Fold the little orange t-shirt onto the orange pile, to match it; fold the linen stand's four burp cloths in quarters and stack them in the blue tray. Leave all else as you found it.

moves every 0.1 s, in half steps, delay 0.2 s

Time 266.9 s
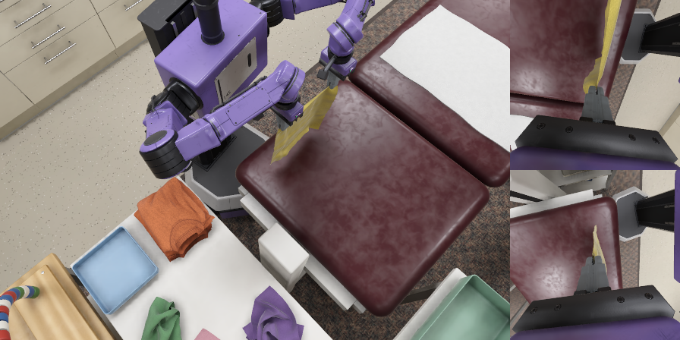C567 R514751387500600500431500573003e445696338 L552751422500600500431500573002e575725498

hold
hold
hold
hold
hold
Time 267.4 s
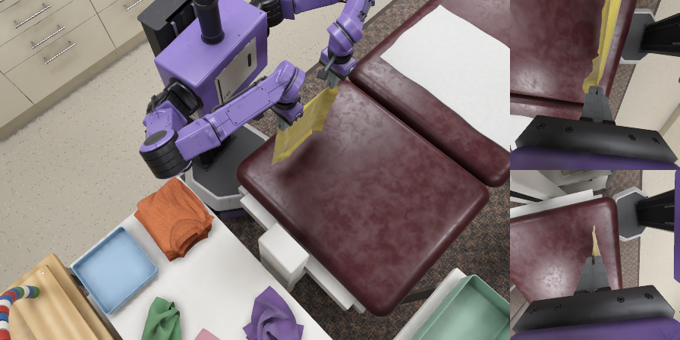C567 R514751387500600500431500573003e445696338 L552751422500600500431500573002e575725498

hold
hold
hold
hold
hold
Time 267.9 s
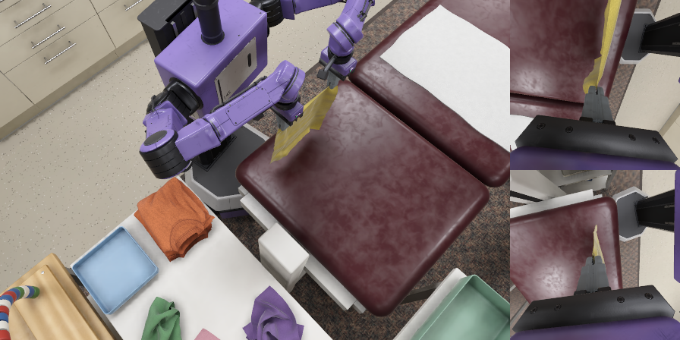C567 R514751387500600500431500573003e445696338 L552751422500600500431500573002e575725498

hold
hold
hold
hold
hold
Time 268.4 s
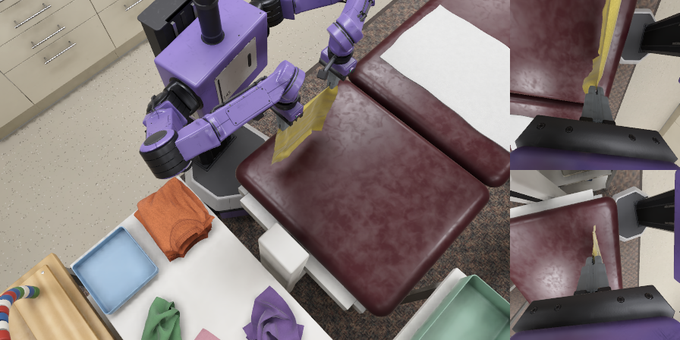C567 R514751387500600500431500573003e445696338 L552751422500600500431500573002e575725498

hold
hold
hold
hold
R506518494 L504516496
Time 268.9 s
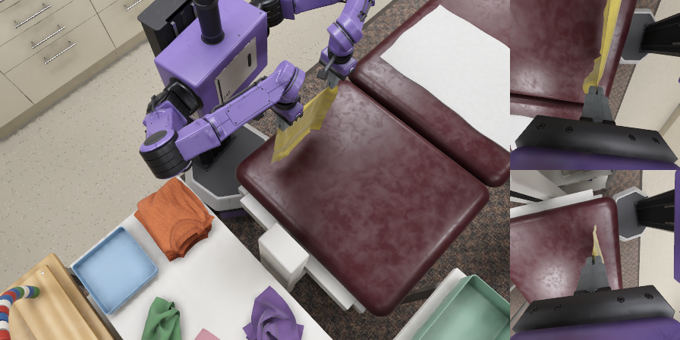C567 R514751387500600500431500573003e445696338 L552751422500600500431500573002e575725498

R510534490 L510534490
R514548486 L514548486
R517552480 L518552481
R525556471499500499500e517532483 L526556473499500499500
R535560461496500496500e521538481 L536560462496500496500
R544564454494500494500e524542481 L544564454494500494500
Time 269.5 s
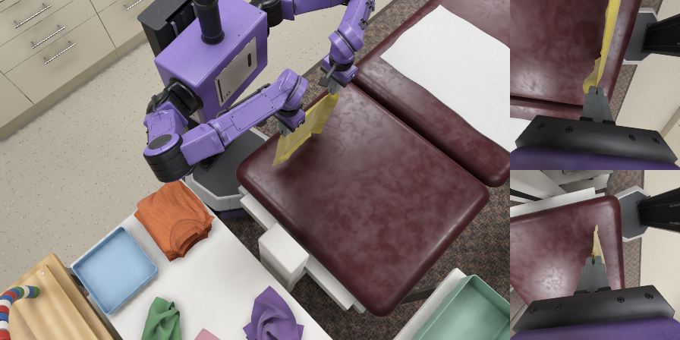C567 R516759384500600500431500573003e448700336 L555759420500600500431500573002e575730497

R547566451494500494500 L547566451494500494500
R548566449494500494500 L548566449494500494500
R548564449494500494500 L548564449494500494500
R548564449496500493500 L548564449494500494500e502538472
R548564449496500493500 L548562449494500494500
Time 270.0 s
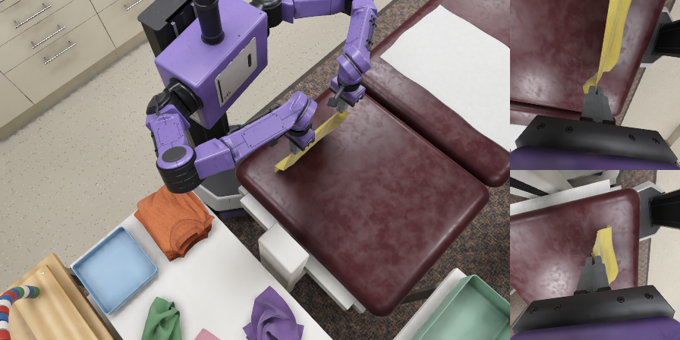C567 R525773374502600496431504573003e453708333 L564773410503600497432505573002e576737492

R547560448493500493500e521540490 L548560449493500493500
R550554448493500493500e521538492 L550554448493500493500
R550548448491500492500e521536495 L551550449491500492500
R551548447491500492500e523536497 L551548447491500492500
R551548447491500492500 L551548447491500492500
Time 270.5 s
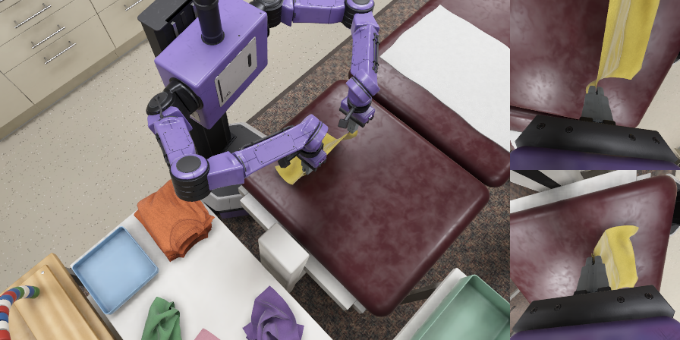C567 R536785363506600492432510572003e458716331 L574785399507599493432510572002e576744485

R548546449493500493500 L548546449493500493500
R535532464 L535532464494500494500
hold
R506502494498500496500
hold
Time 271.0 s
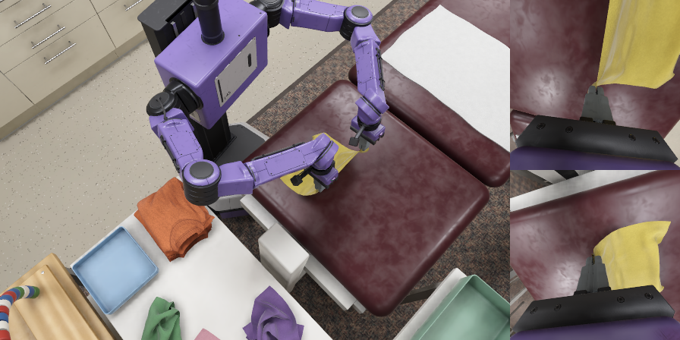C567 R545795353510599488432516572003e463722331 L583795389511599488432516572002e575748479

hold
hold
R524504475497500497500 L526504475497500497500
R547510451494500494500 L548510452494500494500
R565514432493500493500e530526509 L565514432491500492500
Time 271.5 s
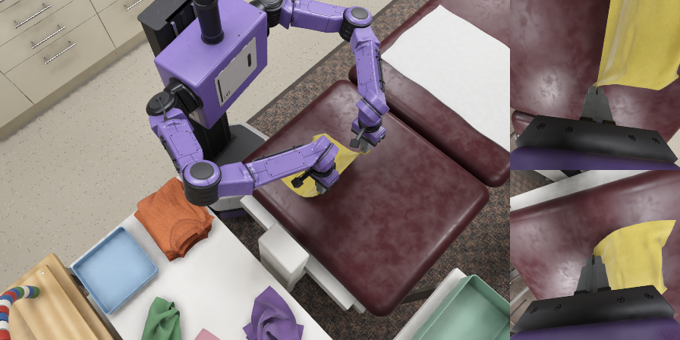C567 R545795353512598487432517572003e462722331 L584795388512599487433517572002e575748479

R566516428493500493500e531530511 L566514431491500492500
R547510448494500494500e523524508 L547510451
L525504474
R506500494497500497500 L507498493
R500498500
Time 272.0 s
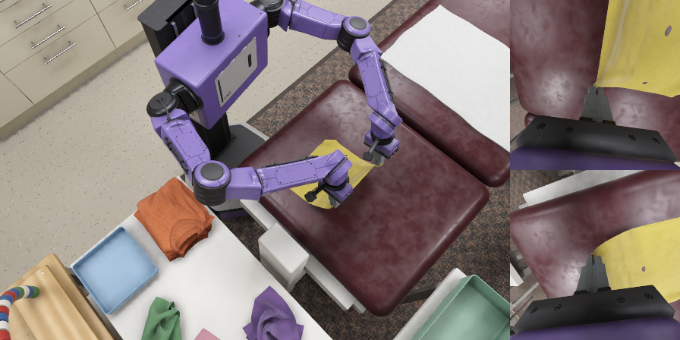C567 R557797340516597483433523571003e468727333 L595798376516597483433523571002e572749468

hold
hold
hold
hold
R500500500
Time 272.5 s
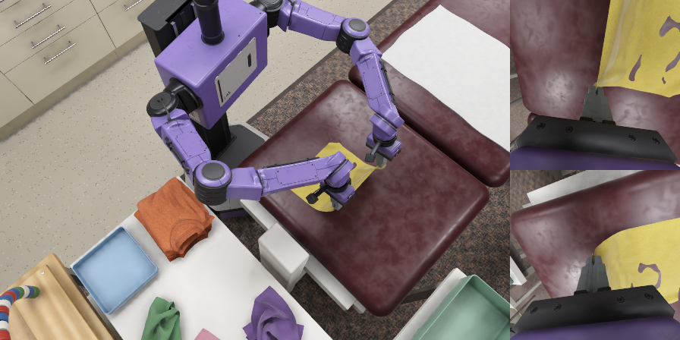C567 R557797340517597482433524571003e468727333 L596797376516597482434524571002e572749468

hold
hold
hold
hold
R481488515499500499500 L481488515499498499500
R464478529497498497500 L461478532497498497500
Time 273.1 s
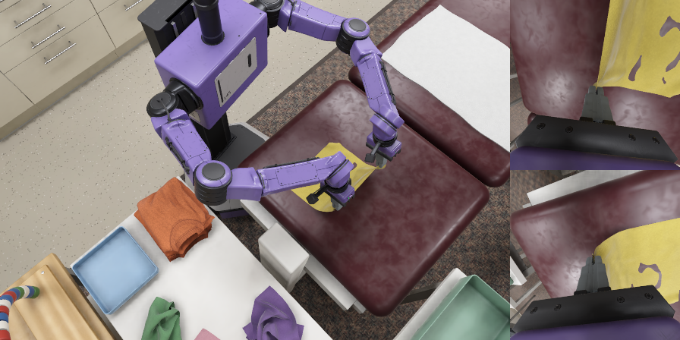C567 R557797340517597482433524571003e468727333 L596797376516597482434524571002e572749468

R449468542496496496500 L446468545496498496500
R446468545496496496500e460472487 L440468551494498494500e514500561
R447488544494498494500e464482485 L443488548493498493500e513510556
R450512541493498493500e470492488 L446514545493498493500e507522556
R451530539490498490500e477500489 L449532542491498492500
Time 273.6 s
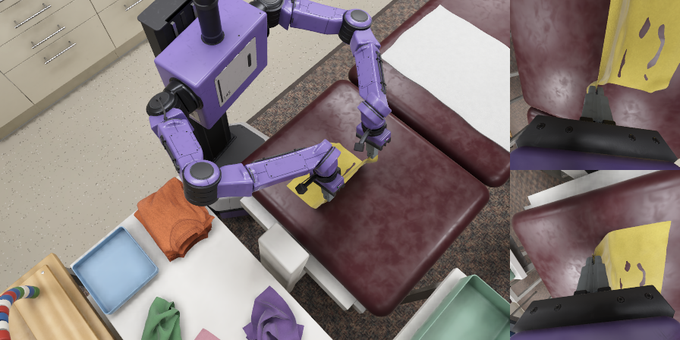C567 R548792348520596480433529569003e460721330 L586792384520596479433529569002e575749479

R451536539490498490500 L450538544490498490500
R453536541490498490500 L450536544490498490500
R453536541490498490500 L450536544491498489500
R457540536491498492500 L454538539493498490500
R460542533493498493500 L458542535493498493500
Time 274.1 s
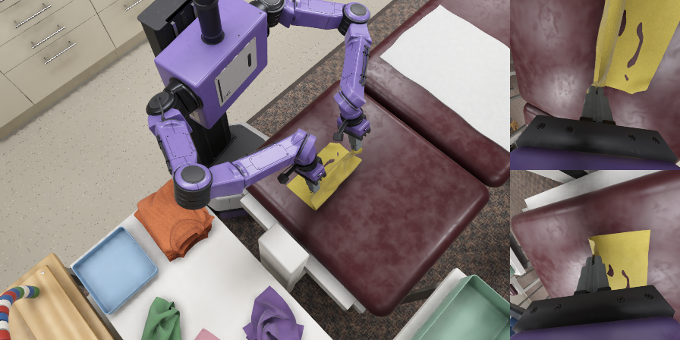C567 R538799356527592473435539565003e456721328 L575799394527592472435539565002e575754491

R464542532494498494500e504514498 L464542532493498493500
R465542530494500494500e508516500 L464544532494498494500
R465542530493498493500e511520500 L464542532494498494500
R465544530493498493500e516520501 L464544532494498494500
R465544530494498494500e518520504 L464544532494498494500
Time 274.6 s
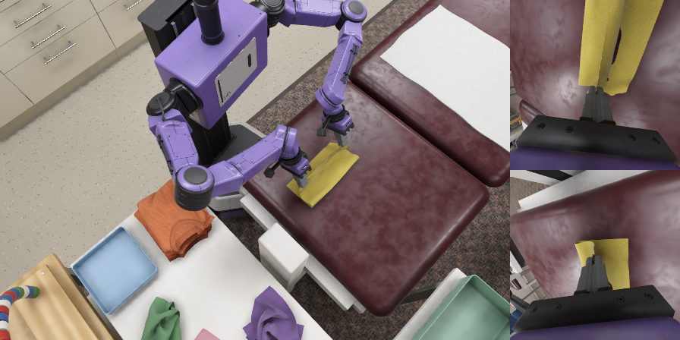C567 R530808363532589468436545562003e457723328 L567808401532589468436545562002e574758498

R468540528494500494500e520520505 L465540530496500493500
R478528520 L475528523
hold
hold
hold
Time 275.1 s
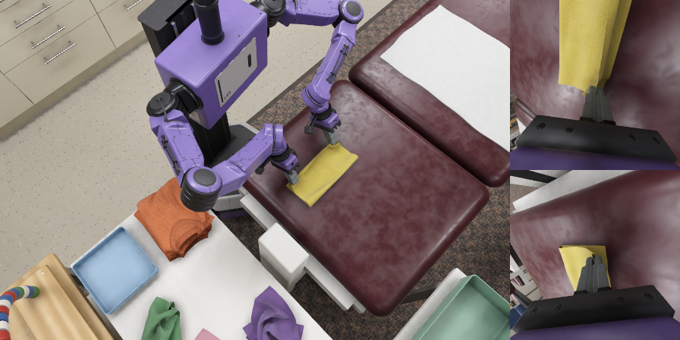C567 R525816368536587465437550560003e461727329 L561816406536587466438550560002e573762503

hold
R497500503500500500515 L499500501500500500516
R494500506 L496500504
R486498514 L488498513
R479496522503500503500 L479496522501498501500
R474494527 L474494527503498503500
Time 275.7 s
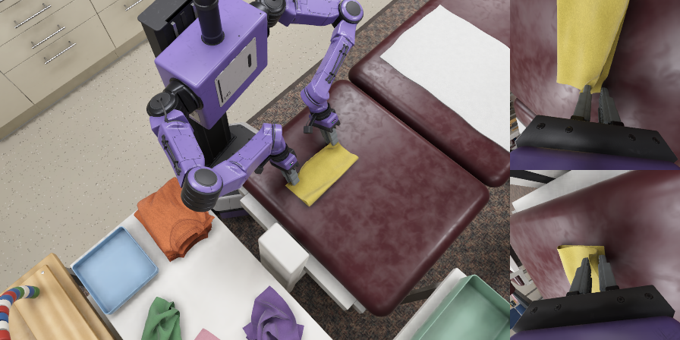C567 R524816369536587465437550560018e461727329 L560816407536587466438550560018e572762503

R472490529506500506500 L472490529504500507500e496498516
R475466526513500515500e481480493 L475468526513500515500
R479446522520500522500 L478446523520500522500
R486450514519500521500 L486450514520500519500
L490470507
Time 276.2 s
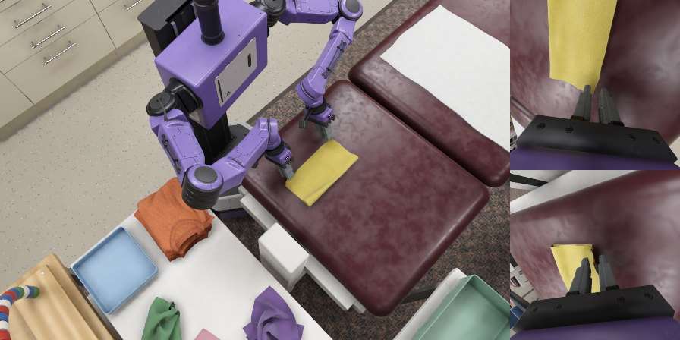C567 R519812375531590470435543563018e459723329 L555812413531590470435544562018e573759505

R497490503
hold
hold
hold
R504500493504514498503 L507492510503500503500
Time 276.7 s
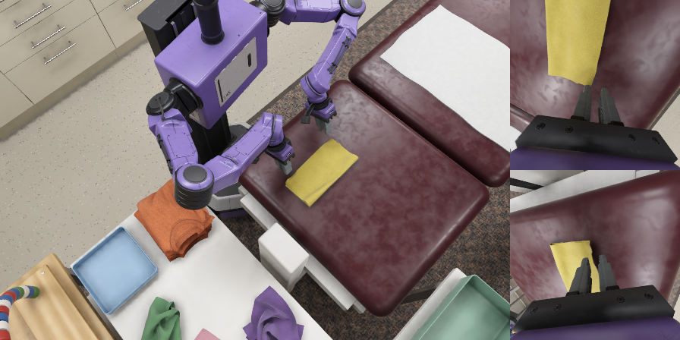C567 R517807376524594476432534565018e457721329 L554807414525594477432534565018e574757504

R507500487508528500500 L516482521504502504503
R511502483511540500500 L523476531504502507500
R509502481511544500500 L525474532506502508500
R509502481511546500500e501500501 L525474532507500507500
R509500481511546500504e500502500 L523472531507500507500
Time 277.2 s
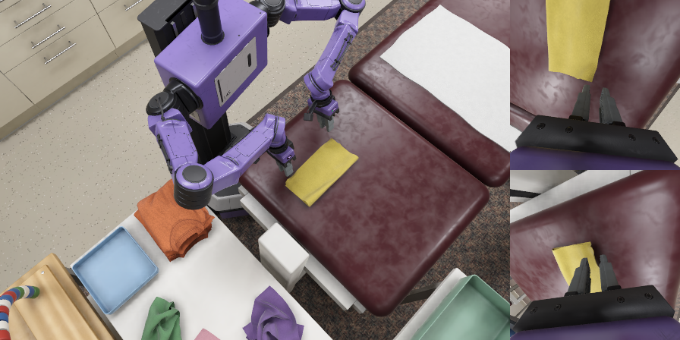C567 R519807374521595477444531577021e457721329 L556805417522595478432531566021e573754509

R509502481513544501500e500504500 L522474532507502507500
R511500483513544501500 L523472533507502507503
R511502483511544500500 L523474533507502507500
R511500483511544500504 L523474533507500507503
R511502483511544500500e499502499 L525474532507502507500
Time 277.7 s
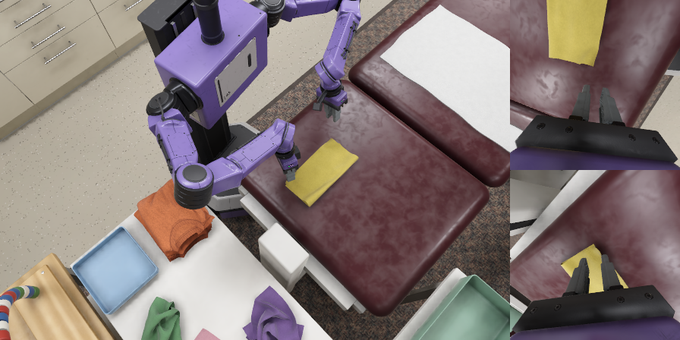C567 R521808370513597480473523593025e457720329 L561799424517597483431524568024e572750516

R511500483511544500500e499504499 L525474532507502507500
R511502483511544500500e496504496 L523474533507502507500
R512500481511546500504e499502499 L523472533507500507500
R511502483513546501500 L523472533507500507500
R511502483513544501500 L523472533507500507503
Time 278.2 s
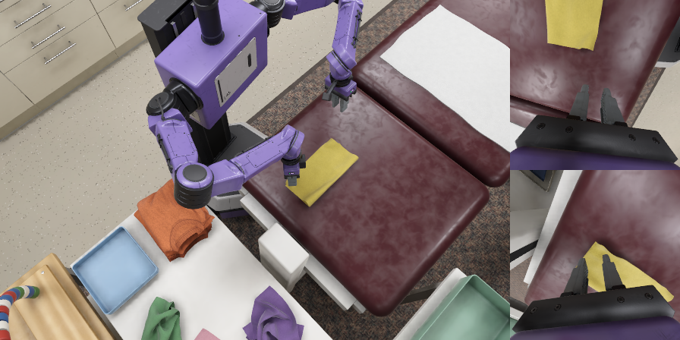C567 R523808366508599485505515599033e457721329 L567793431512599488431517570025e570746522

R511502483511544500500 L523474531507502507500
R512500484511544500503 L522474532507502507503
R512500484511544500500e496504496 L523474531507502507500
R512500484513544498500e496508496 L523474533507502507500
R512500484513544498500e496510496 L523474533507502507500
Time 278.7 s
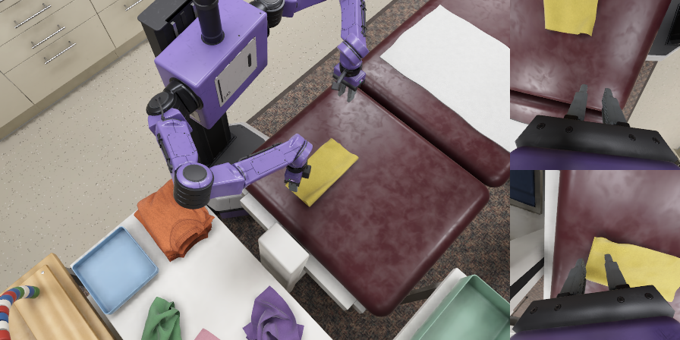C567 R526808363503600492537506593036e457721329 L572787438507600493431510571029e568743526

R514500483511544500504 L523474533507502507500
R514500483511544500500 L523472533509500505500
R512500484511542500500 L523474531507500507503
R508500489508530500500 L516482521506500506500
hold
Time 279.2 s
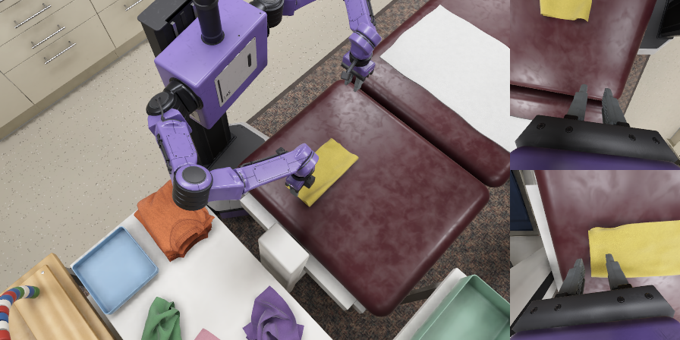C567 R528808359502600500565499576040e456721328 L577781445502600498431503572029e567740529

hold
hold
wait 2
R500522503
R499544504e508522497
R497560506e516532498
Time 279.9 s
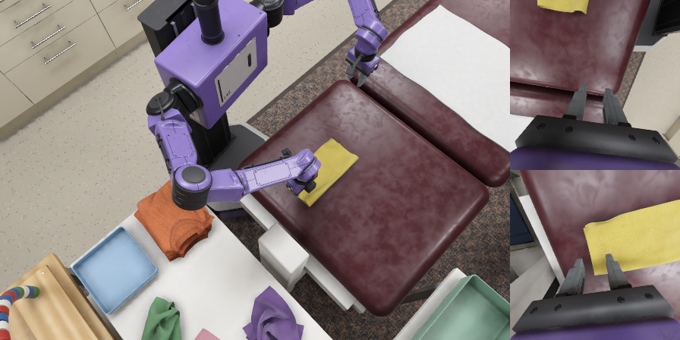C567 R529809358502600502573497569040e456722328 L578780447500600500431500573032e566740529

R497560506e517532500
R500542506e513520501
R503522506499500499493e511512503
R506506506
R506502506500500500486
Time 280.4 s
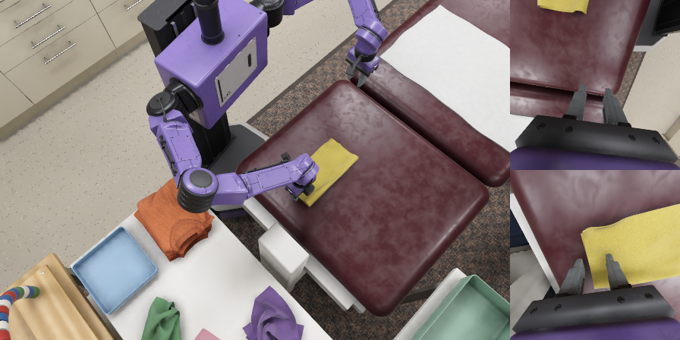C567 R529819359502600503573497569040e459727328 L578780447500600500431500573032e566740529

R506500506
R506500506500500500492
R506500506
R506502506500500500493
R507502507
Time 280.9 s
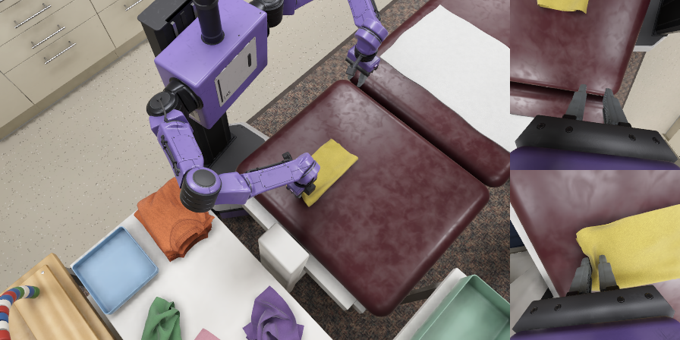C567 R530820360502600502573497569018e460727329 L578780447500600500431500573032e566740529

R507502507500500500494
R506502506500500500494
hold
R501502501
hold
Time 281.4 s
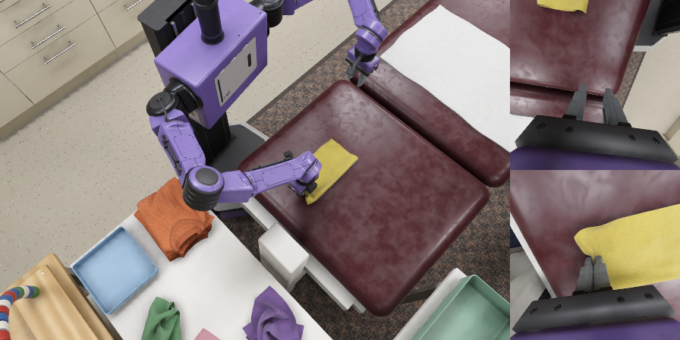C567 R531820362502600502573497569006e462727329 L578780447500600500431500573032e566740529

R501502501500500500490
hold
R500502500
hold
hold
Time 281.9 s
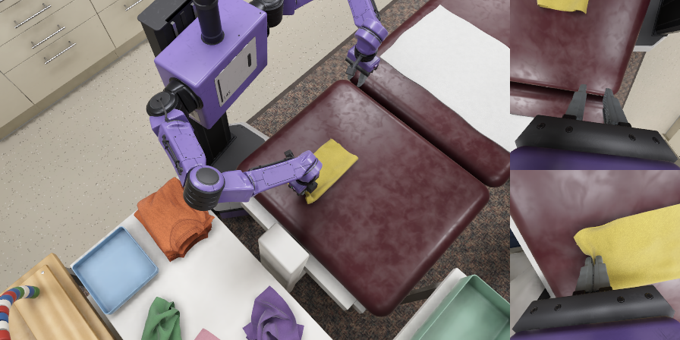C567 R532820362502600502573497569006e462727330 L578780447500600500431500573032e566740529

R504482504499500501500
R510462510497500503500
R516446515496500504500e512470514
R516440518e512472514
R515428519497500503500e506466514
R510418521e502458516
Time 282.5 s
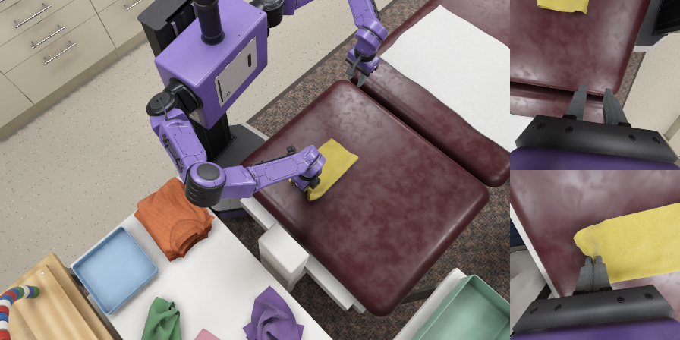C567 R534812364501600501573499569005e464723331 L578780447500600500431500573032e566740529

R510408524e499454516
R509406525e498454517
R510404527e499454518
R510406527e499454521
R510406527e498454523
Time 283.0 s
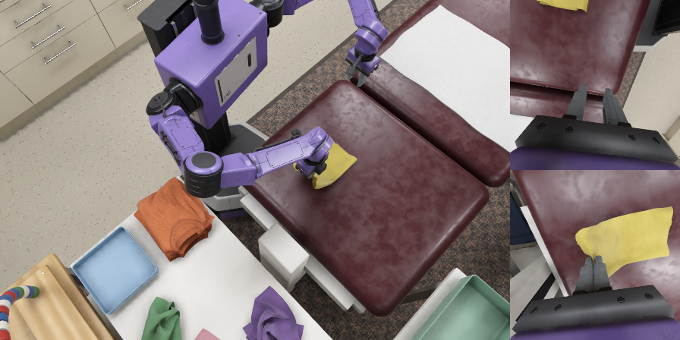C567 R536793369500600500573500569005e463713335 L578780447500600500431500573032e566740529

R508408524e498458523
R496408516499500499500e483458517
R482410505497500497500e469458509
R470412496496500496500e456458505
R466412492496500496500e453460502
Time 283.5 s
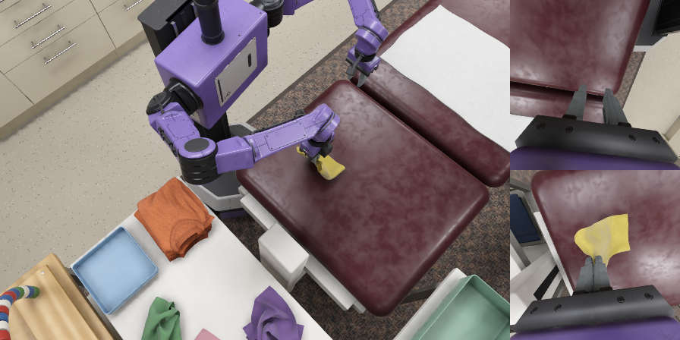C567 R537773373501600499573500569005e461704339 L579780447500600500431500573032e566740529

R464414494494500497500e453462505
R466414492494500497500e452464507
R466414492494500497500e453466508
R467418494494500497500e455470509
R477442495
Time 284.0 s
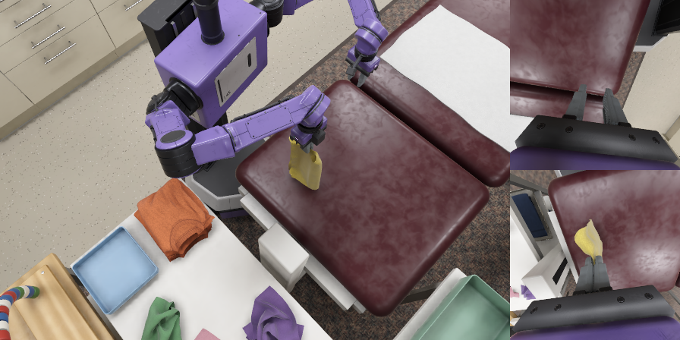C567 R529755372505600495573500569005e450696340 L578780447500600500431500573032e566740529

R487470496
hold
R500500500500500500500
hold
R500500500
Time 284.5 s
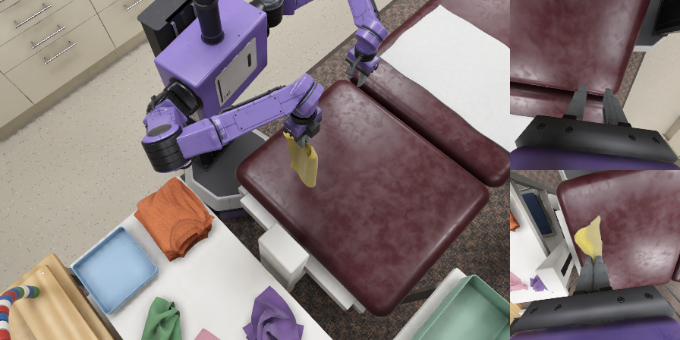C567 R527747371505600494573500569005e447693341 L579780447500600500431500573032e566740529

hold
hold
hold
hold
hold
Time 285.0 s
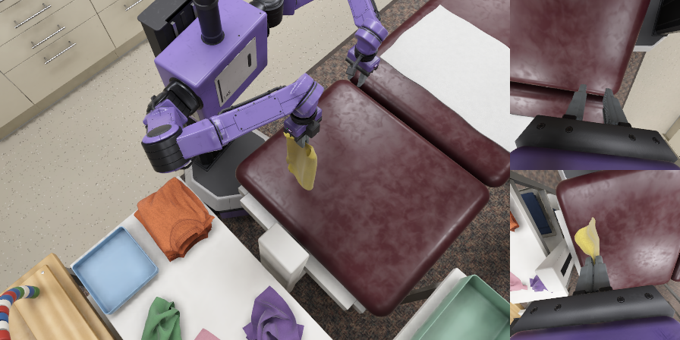C567 R527747371506600494573500569005e446693341 L578780447500600500431500573032e566740529

hold
hold
hold
hold
hold
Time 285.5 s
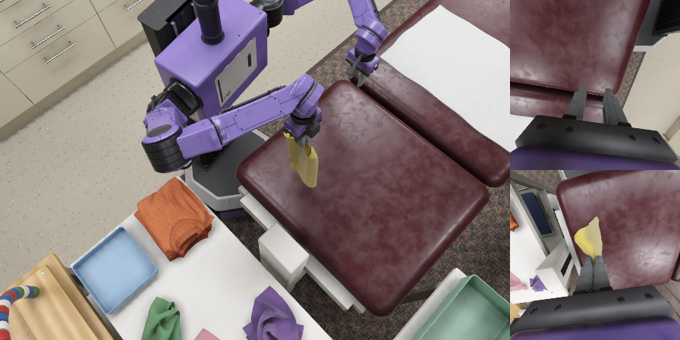C567 R527747371506600494573500569005e446693341 L578780447500600500431500573032e566740529

hold
hold
hold
hold
hold
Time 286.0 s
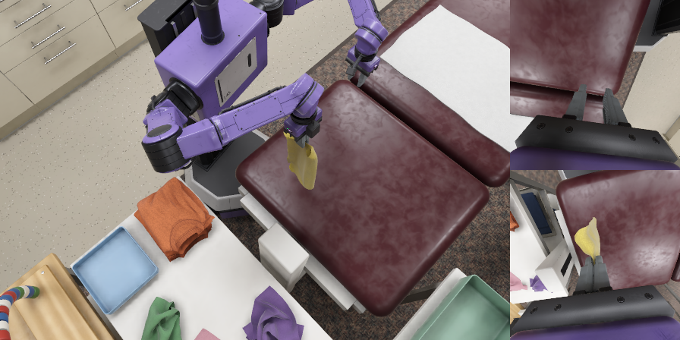C567 R527747371506600494573500569005e446693341 L578780447500600500431500573032e566740529

hold
hold
R471494481496500496500
R444488460494500492500
R421482444493500487500e399522464
R414480440493500487500e393532464
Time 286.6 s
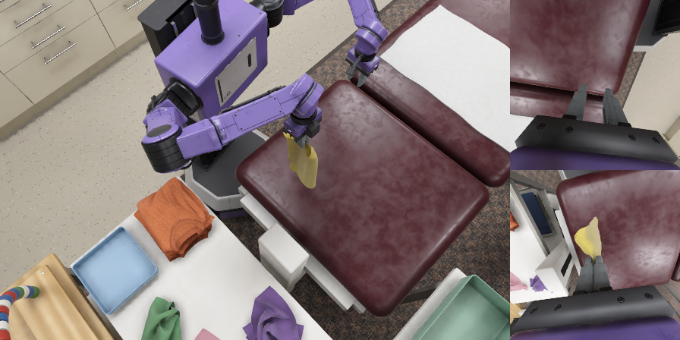C567 R525747370507599493573500569005e441694339 L579780447500600500431500573032e566740529

R414482440491500489500e393540470
R417482440491500489500e395546477 L500500500
R417482442493500490500e396554481
R415480438493500490500
R414486431490500493500
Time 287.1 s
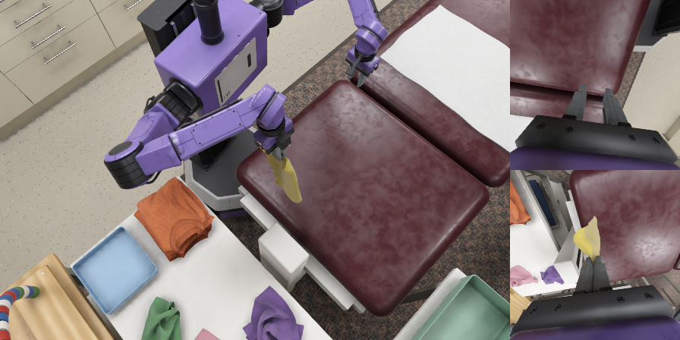C567 R507743357517598487572496569006e418703333 L578780447500600500431500573032e566740529

R413490426489500495500e418584488
R415494421489502497500e428594489
R416496420489502497500e436598494
R416496417487502499500e442592503
R416494417487502499500
